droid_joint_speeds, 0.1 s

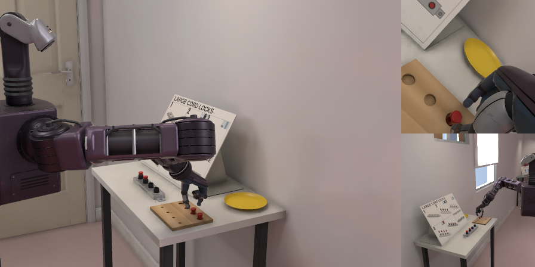R joints 102 48 -120 125 44 -68 97, 478 -144 42, 0 0 -100, 100 -9 0, 15, tips 12 20 105, 13 59 106, 5 37 62, -8 34 56, -18 33 50. Torso joints 577. Base. Camera -299 -1129 583, 61 75 -25, 78 -63 2

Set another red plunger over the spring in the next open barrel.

[-0.08, -0.03, -0.01, -0.04, -0.08, 0.02, 0.04, 0.83, 0.000, 0.000, 0.000, 0.000, 0.000, 0.000, 0.000, 0.000, 0.000, 0.000, 0.000, 0.000, 0.000, 0.000, 0.000, 0.000, 0.000, 0.000, 0.00]
